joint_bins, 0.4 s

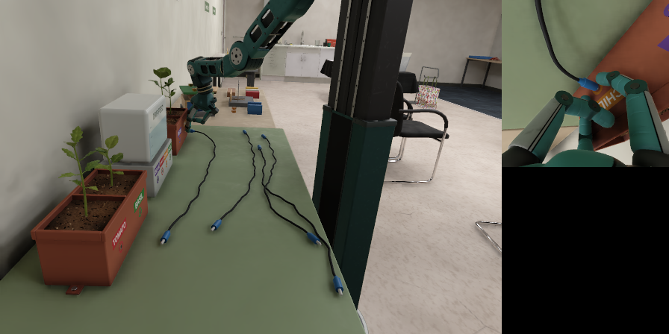R joints 65 37 47 -15 -93 -52, 309 -460 46, 37 -12 -92, 90 -19 39, 38, tips 0 29 106, 23 13 154, -22 13 152. Torso joints 812. Base. Camera 569 896 434, -33 -87 -37, -94 34 5

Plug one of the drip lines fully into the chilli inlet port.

128 129 127 128 129 128 83 128 128 128 128 128 128 125 130 129 128 128 128 128
